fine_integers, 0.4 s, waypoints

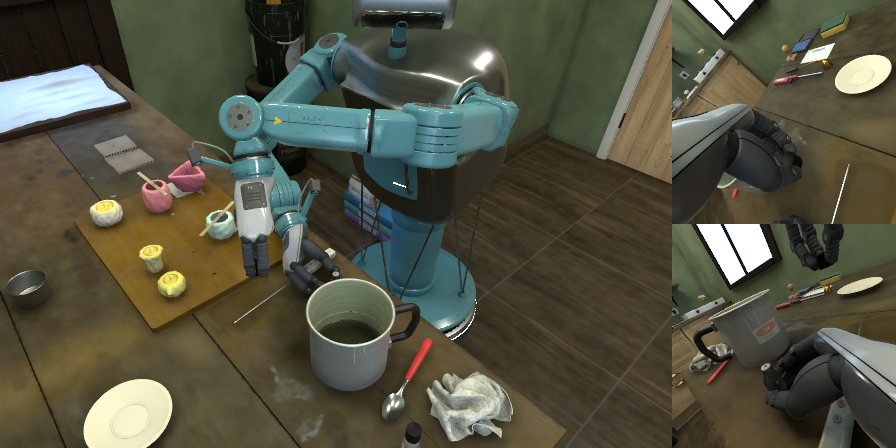R 557 244 20, -31 85 -42, 94 34 0, 16, tips 16 31 124, 24 62 125, 6 62 125. L 694 213 135, 1 0 -100, -44 -90 0, 12, tips 15 -33 124, 24 -61 125, 6 -59 125. Camera 962 714 656, -51 -59 -62, -76 65 1
55704,24361,1966,-12055,-17109,-7652,1618,1564,3093,12409,2380,6247,12512,598,6174,12503,69352,21320,13452,-30619,7013,-138,1203,1525,-3295,12420,2399,-6137,12517,636,-5859,12532

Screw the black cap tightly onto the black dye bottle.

55702,24366,1965,-12059,-17114,-7651,151,1836,6056,11175,2149,4775,11999,534,4752,11851,64203,22518,13370,-31471,-278,24,0,1574,-4496,12023,2232,-5526,12319,563,-5260,12235
